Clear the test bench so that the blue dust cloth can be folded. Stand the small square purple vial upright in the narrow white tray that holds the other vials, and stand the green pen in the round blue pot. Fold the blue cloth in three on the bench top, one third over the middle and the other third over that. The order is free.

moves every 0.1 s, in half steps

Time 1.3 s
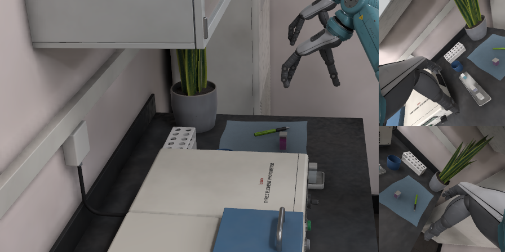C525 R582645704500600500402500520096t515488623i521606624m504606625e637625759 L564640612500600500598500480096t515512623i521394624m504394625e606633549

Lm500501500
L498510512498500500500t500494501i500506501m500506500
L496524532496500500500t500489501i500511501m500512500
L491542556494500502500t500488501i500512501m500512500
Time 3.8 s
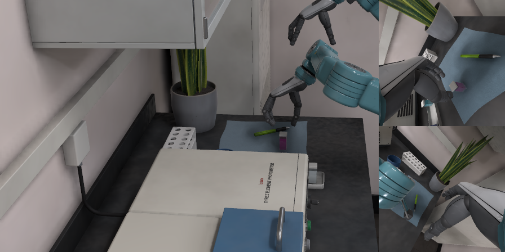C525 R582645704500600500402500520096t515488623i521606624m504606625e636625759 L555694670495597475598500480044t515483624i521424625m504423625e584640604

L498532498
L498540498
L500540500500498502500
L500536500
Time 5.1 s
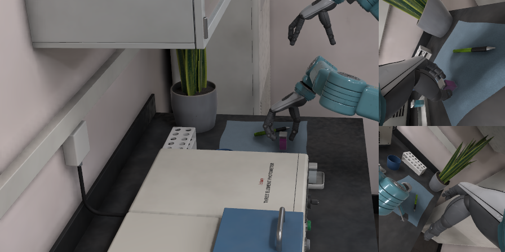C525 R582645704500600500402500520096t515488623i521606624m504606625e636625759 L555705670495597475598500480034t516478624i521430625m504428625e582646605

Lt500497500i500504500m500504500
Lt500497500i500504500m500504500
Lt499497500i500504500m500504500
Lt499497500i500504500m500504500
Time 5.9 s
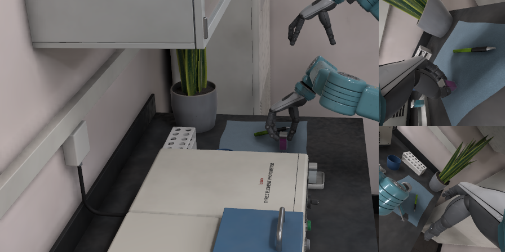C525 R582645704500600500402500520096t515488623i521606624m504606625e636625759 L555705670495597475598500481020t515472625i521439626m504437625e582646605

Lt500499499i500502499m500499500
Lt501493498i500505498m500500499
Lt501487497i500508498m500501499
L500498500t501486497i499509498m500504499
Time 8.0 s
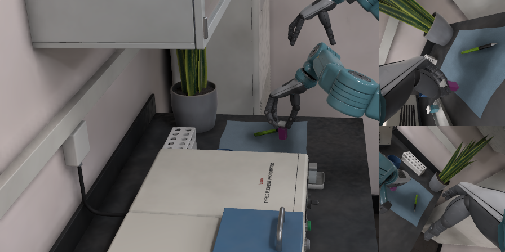C525 R582645704500600499402500520096t515488623i521606624m504606625e637625759 L554691662488597477590501457018t515471624i521439625m504438625e584641589

L493496452500538500500e509510420
L493498452498538498500
L491498452498538498500
L491498452500538500500
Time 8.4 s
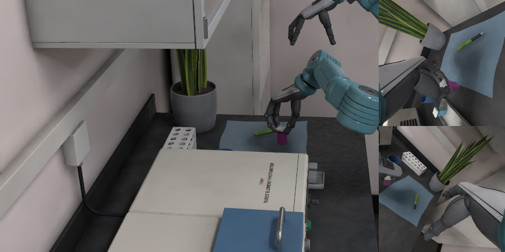C525 R582645704500600499402500520096t515488623i521606624m504606625e637625760 L552691652483596480575500434018t515471624i521439625m504438625e586644572

L493498452500538500500
L493496454500538500500
L491498454500538498500
L491498452500538498500
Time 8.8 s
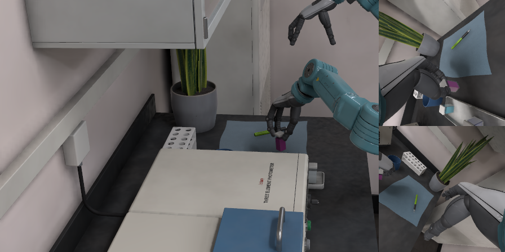C525 R582645704500600499402500520096t515488623i521606624m504606625e637625760 L550690642478597486554500416018t515471624i521439625m504438625e591650558

L491498452500538500500
L491498452500538500500
L491498452498538500500e522518464
L491498452498538500500e520514470
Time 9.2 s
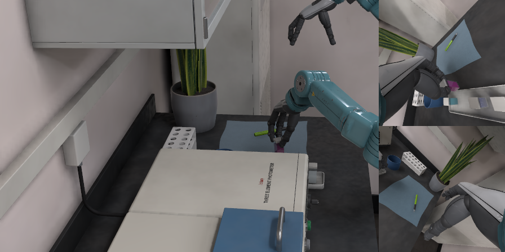C525 R582645704500600499402500520096t515488623i521606624m504606625e637625760 L548690632475597493529500404018t515471624i521439625m504438625e596655549

L491502454498538500500e516516476
L490510458500536500500
L494534470500526500500
L496556482500514500500
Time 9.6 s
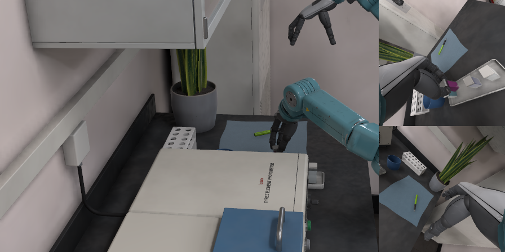C525 R582644704500600500402500520096t515488623i521606624m504606625e637625759 L546693624474597499505500400018t515471624i521439625m504438625e599659545

L498558492498506500500
L500548498
L502536500
L500526500t501491498i500507498m500503499
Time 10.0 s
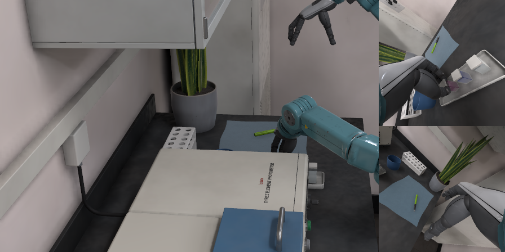C525 R582645704500600500402500520096t515488623i521606624m504606625e637625759 L546703623474597499502500400018t515471624i521439625m504438625e599663543

L500514500500500500500t500497499i500502499m500501499
Lt501500500i500499500m500499500
Lt501501500i500498500m500498500
Lt501501500i500498500m500497500
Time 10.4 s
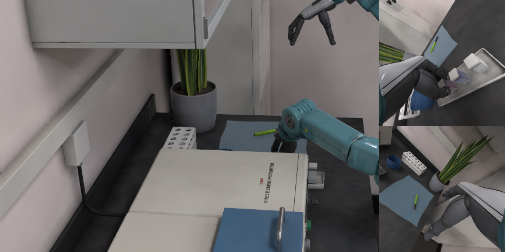C525 R582645704500600500402500520096t515488623i521606624m504606625e637625759 L546704623474597499502500400021t514473624i521438625m504437625e599664543

Lt500502500i500497500m500497500
Lt500506500i500493500m500494500
Lt500508500i500490500m500492500
L500500500t500505500
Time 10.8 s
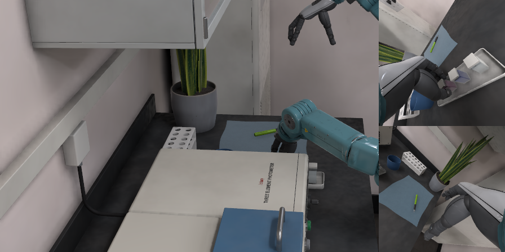C525 R582645704500600500402500520096t515488623i521606624m504606625e637625759 L546705623474597499502500400032t515478624i521431625m504431625e599664543

hold
hold
hold
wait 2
L500476500
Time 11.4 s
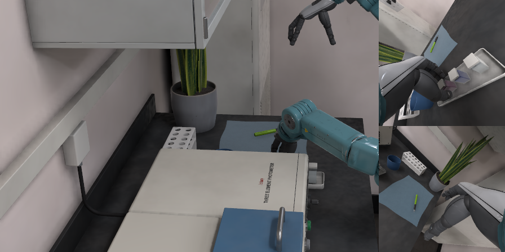C525 R582645704500600500402500520096t515488623i521606624m504606625e637625759 L546704623474597499502499400038t515480624i521427625m504427625e599664543

L500450504t501496500i500503500m500502500e498476506
L498436526500496498500t501494500i500505500m500504500e484464524
L495440554502494494500i500505500
L493466586502490490500t500496500i500505500m500504500
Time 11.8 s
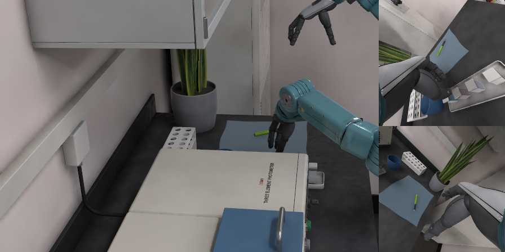C525 R582645704500600500402500520096t515488623i521606624m504606625e637625759 L545692631477597499505500400029t515475624i521432625m504431625e596658548

L493492606502488490500t500501500i500501500m500499500
L493508614502486490500t500496499i500503499m500501500e451480585
L493510614502486488500t500499500i500501500m500501500e457482590
L493508614504486488500t500498500i500502500m500501500e461486596
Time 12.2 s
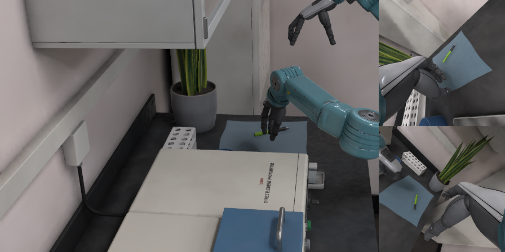C525 R582645704500600500402500520096t515488623i521606624m504606625e637625759 L544693654486599498515500401025t515473624i521434625m504432625e586654565

L493510614504486488500t500494499i500504499m500502500e467494598
L491512614504486490500t500499500i501500500e473498602
L491510614502486490500t500499500i500501500m500501500e481498608
L493512612502488490500t500495499i500503500m500502500e489502608
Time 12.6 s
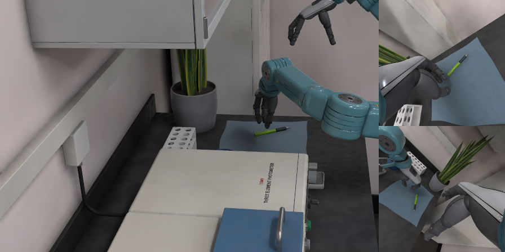C525 R582645704500600500402500520096t515488623i521606624m504606625e637625759 L543695678495600499525500403021t515470624i521436625m504433625e580653587

L493518606504488490500t500502501i500499501m500501501e495508604
L493534582504490492500
L495546556502492496500
L496548528i500499500
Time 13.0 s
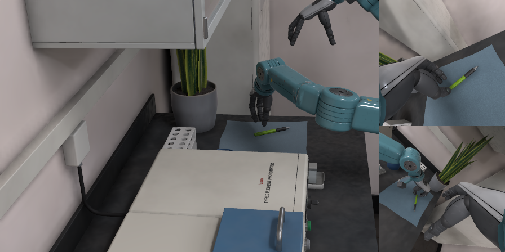C525 R582645704500600500402500520096t515488623i521606624m504606625e637625759 L542703694500600500531500405022t515472625i521435626m504434626e579657605

L498542510
L498526502
L500514500
L500504500500500500500
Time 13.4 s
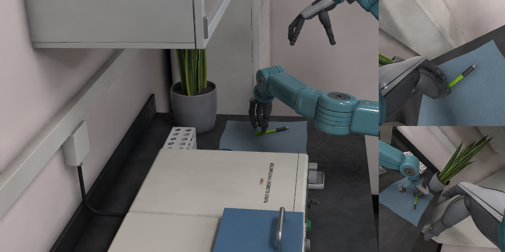C525 R582645704500600500402500520096t515488623i521606624m504606625e637625759 L542708695499600500532500405023t515472625i521435626m504434626e579660606

hold
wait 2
L500502498
L500504498
L500508498500500498500
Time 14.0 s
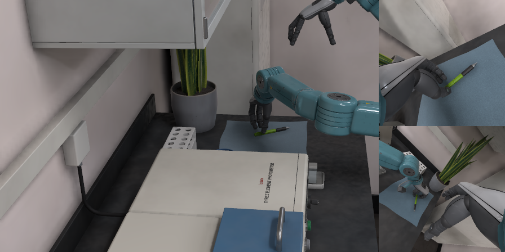C525 R582645704500600500402500520096t515488623i521606624m504606625e637625759 L542708694500600500532500405023t515472625i521435626m504434626e579660606

L500510500
L500510500
L500510500
L500510500
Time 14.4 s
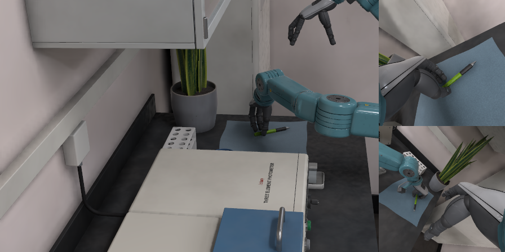C525 R582645704500600500402500520096t515488623i521606624m504606625e637625759 L542711694500600500531500405023t515472625i521435626m504434626e579661606

L500510500
L500508500
L500508500
L500510500
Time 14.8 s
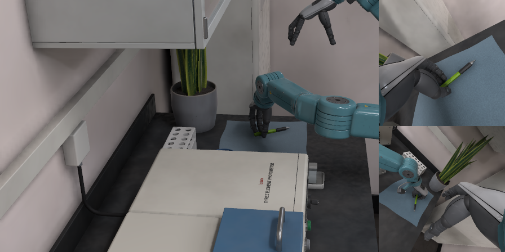C525 R582645704500600500402500520096t515488623i521606624m504606625e637625759 L542712695500600500531500405023t515472625i521435626m504434626e578662606

L500512500
L500500500i500499500
hold
hold
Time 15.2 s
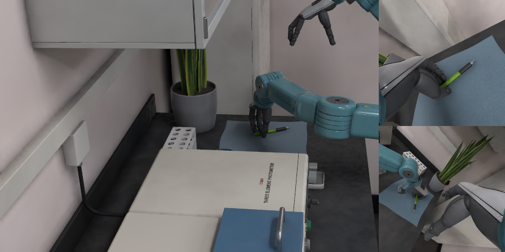C525 R581645704500600500402500520096t515488623i521606624m504606625e636625759 L542712695501600500531500405023t515472625i521434626m504435626e578663606

Lm500499500
hold
hold
Lt500495500i500505500m500505500
Lt500494500
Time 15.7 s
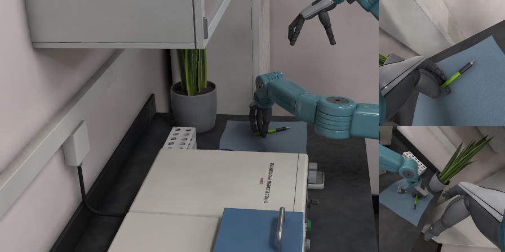C525 R582645704500600500402500520096t515488623i521606624m504606625e637625759 L542712695500600500531500405019t515470625i521436626m504436626e578663606

Lt500494500i500506500m500506500
Lt500494500i500506500m500506500
Lt500494500i500506500m500506500
Lt500494500i500507500m500506500
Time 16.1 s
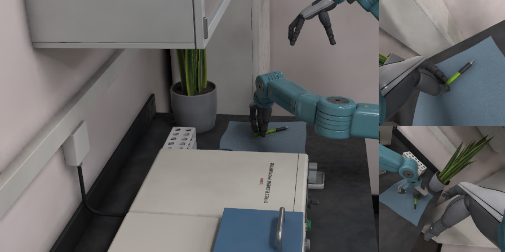C525 R582645704500600500402500520096t515488623i521606624m504606625e637625759 L542712695500600500531500405008t515465625i521442626m504443626e578663606

Lt500497499i500503499m500502499
Lt500491497i499506498m500504498
L500500500t501488496i499508497m500505498
L500494500
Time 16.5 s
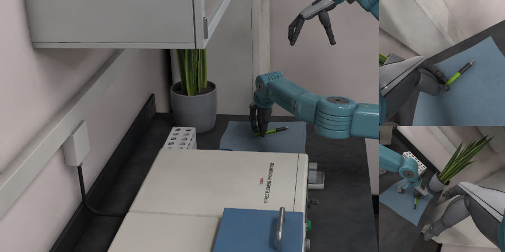C525 R582645704500600500402500520096t515488623i521606624m504606625e637625759 L542712694501600500531500405006t515465625i521444626m504444626e578663606

L500484500
L500468500
L500456500
L500450500
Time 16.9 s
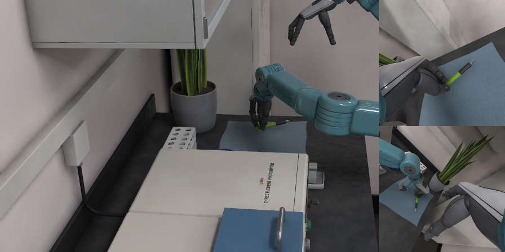C525 R582645704500600500402500520096t515488623i521606624m504606625e637625759 L542705694500600500532500405006t515465625i521444626m504444626e579660606

L500454500
L500468500
L500484500
hold
